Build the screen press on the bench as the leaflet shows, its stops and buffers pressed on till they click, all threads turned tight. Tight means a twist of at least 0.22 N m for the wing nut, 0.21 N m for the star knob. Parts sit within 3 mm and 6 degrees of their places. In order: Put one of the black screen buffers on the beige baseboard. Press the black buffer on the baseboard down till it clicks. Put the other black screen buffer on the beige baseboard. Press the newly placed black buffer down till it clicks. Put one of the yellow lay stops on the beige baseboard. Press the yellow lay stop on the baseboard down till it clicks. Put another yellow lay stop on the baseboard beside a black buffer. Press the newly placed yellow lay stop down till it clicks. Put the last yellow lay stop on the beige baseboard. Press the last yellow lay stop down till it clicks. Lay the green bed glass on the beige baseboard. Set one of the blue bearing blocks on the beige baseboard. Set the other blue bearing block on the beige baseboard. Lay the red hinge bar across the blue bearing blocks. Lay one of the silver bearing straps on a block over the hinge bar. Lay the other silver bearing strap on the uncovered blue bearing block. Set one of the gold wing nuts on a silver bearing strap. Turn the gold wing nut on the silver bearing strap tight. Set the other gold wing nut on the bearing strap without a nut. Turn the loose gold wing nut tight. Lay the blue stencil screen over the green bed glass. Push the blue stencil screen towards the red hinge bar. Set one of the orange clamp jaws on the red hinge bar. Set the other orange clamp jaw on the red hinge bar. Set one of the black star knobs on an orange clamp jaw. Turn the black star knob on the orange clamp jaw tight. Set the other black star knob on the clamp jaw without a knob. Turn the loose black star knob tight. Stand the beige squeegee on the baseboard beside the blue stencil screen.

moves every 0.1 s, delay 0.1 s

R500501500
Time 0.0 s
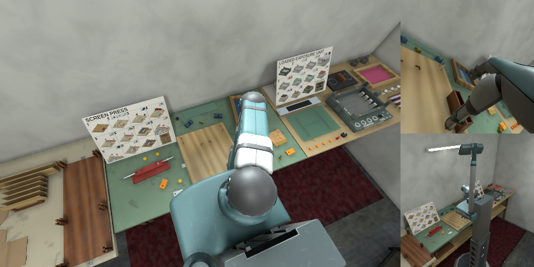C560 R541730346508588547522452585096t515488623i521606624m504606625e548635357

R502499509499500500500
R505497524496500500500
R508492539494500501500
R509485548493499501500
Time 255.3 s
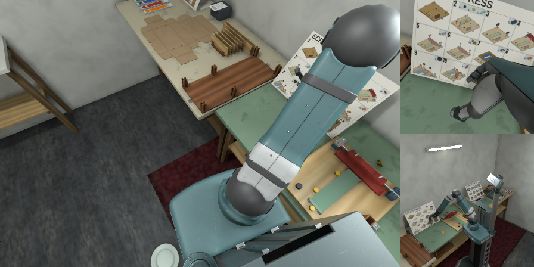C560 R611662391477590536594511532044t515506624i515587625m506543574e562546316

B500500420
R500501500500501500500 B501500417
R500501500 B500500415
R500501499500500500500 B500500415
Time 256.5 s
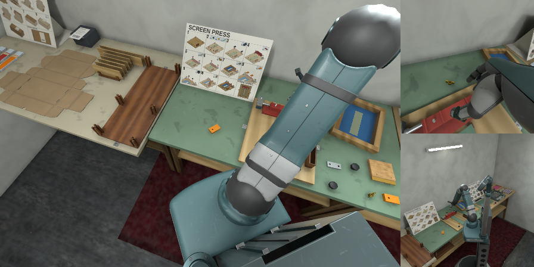C560 R611662391477590536594511532044t515506624i515587625m506543574e562546316

B500500460
R499501500 B500500470
B500500479
B500500490
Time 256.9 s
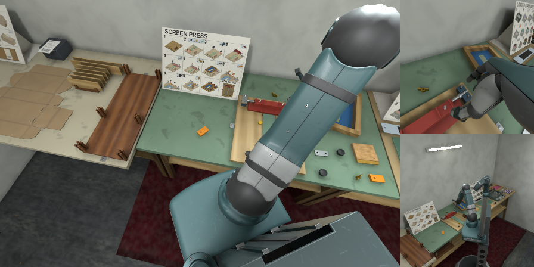C560 R611662391477590536594511532044t515506624i515587625m506543574e562546316

R499501501
hold
R500501500
hold
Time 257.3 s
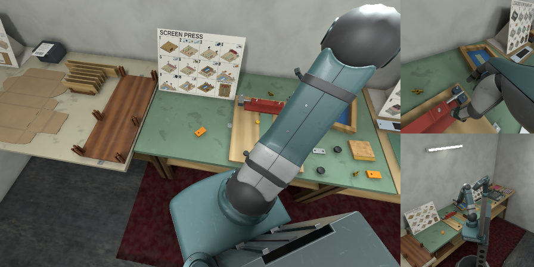C560 R610662391477590537594511532044t515506624i515587625m506543574e562546316

hold
R501501498
R504502490500502500500
R508504478501504500500
R514509464501507499500
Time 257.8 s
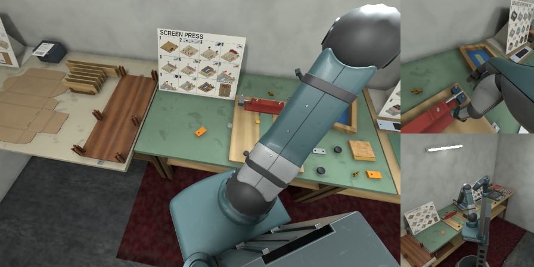C560 R611663390477590537594511531044t515506624i515587625m506543574e562546315

R518513455501509499500
R520516450501510499500
R521517449501511498500
R521519448501511498500
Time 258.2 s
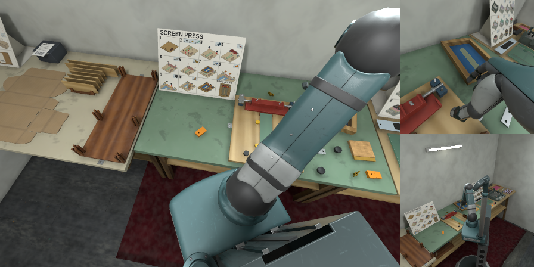C560 R618667373483590541598509519044t515506624i515587625m506543574e565545310

R521519449501512498500
R521520449500512499500
R521520449500512498500
R520521450500512498500
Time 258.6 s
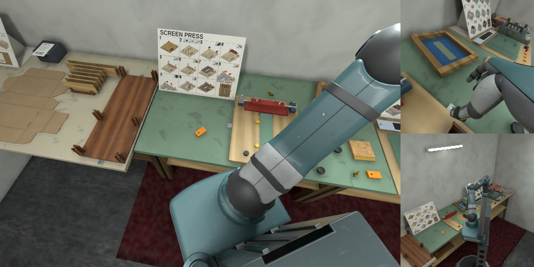C560 R626674353492589544600507503044t515506624i515587625m506543574e573547306

R518520454500511498500
R515518463500509499500
R511514474500506499500
R506509485500503499500
